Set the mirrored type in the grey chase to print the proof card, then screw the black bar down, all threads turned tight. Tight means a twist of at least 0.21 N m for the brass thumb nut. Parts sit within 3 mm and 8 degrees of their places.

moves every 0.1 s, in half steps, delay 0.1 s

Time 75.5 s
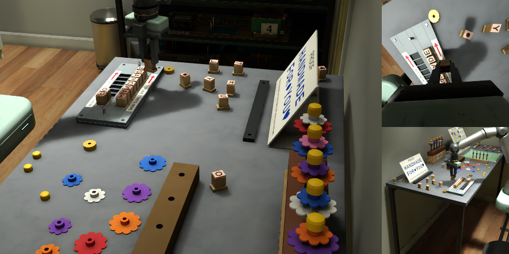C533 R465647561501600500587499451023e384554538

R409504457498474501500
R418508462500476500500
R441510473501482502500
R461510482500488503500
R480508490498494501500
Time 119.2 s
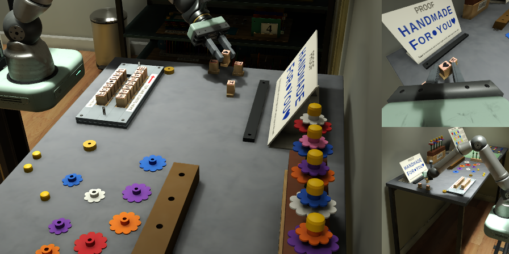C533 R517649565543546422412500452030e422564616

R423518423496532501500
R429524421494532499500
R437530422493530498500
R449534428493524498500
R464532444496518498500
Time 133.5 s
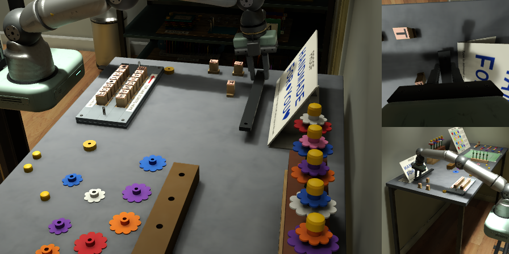C533 R543658559516599496596484475027e448602591

R490482503
R496492501
hold
hold
hold
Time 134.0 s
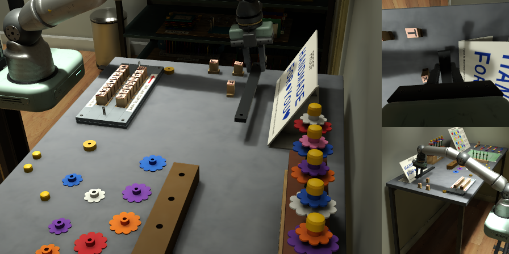C533 R541654560515599496596484475027e447599592

R488494504
R473488508
R450484514
R426490519
R406494525
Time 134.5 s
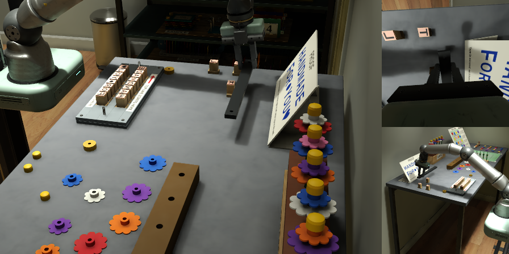C533 R531652563516599496596484475027e437582595

R395496528
R394500529500500503500e416418519
R392500531
R394500529
R394500529
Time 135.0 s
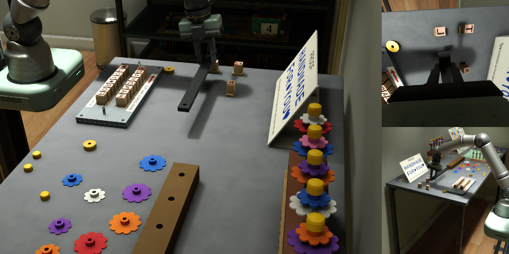C533 R502652571516599496596484476027e414560602

R392500528
R394500529
R394500529
R395500528
R401504526
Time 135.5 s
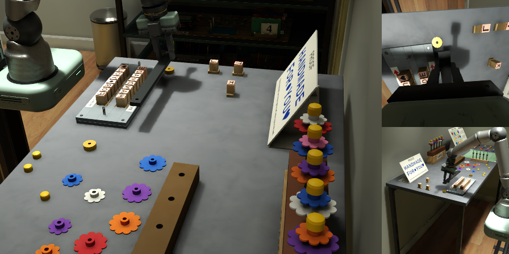C533 R472652579516599496596484475027e390548610

R411506526
R432508520
R451510512
R476508506
R491504502
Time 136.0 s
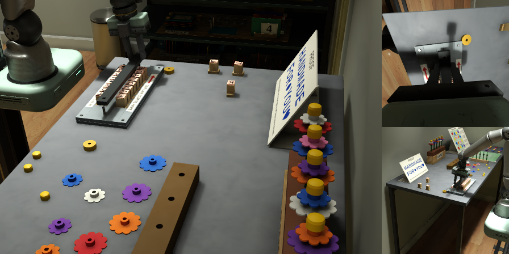C533 R456654583515599496596484475027e377546614

hold
hold
R500500500
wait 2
R500504500
R500508500
R499512498
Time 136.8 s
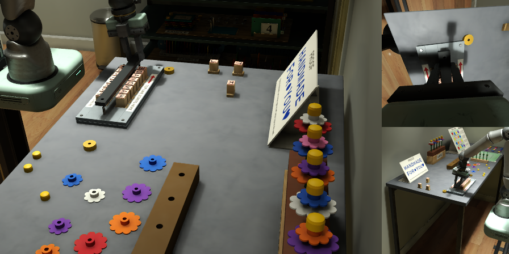C533 R456655584515599496596484475027e378546614

R499514498
R500512500
R500508500
R500504500
hold
